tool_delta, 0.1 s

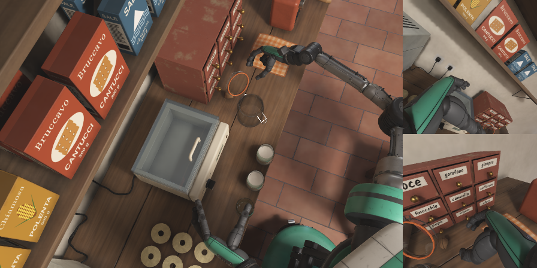R 93 1201 693, -59 74 -32, -40 7 91, 49, tips 15 14 125, 24 77 126, 6 79 125, -10 40 67, -21 39 60. L -23 893 152, 9 17 98, 100 -5 -9, 96, tips 15 12 123, 21 -106 124, 4 -106 125, -13 -107 122, -28 -104 102. Camera 1305, -8 93 35, 100 8 0

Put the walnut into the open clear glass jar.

R495511531499500500492t500507500i500496499m500497499r500500498l500500499 L500500500500500500500
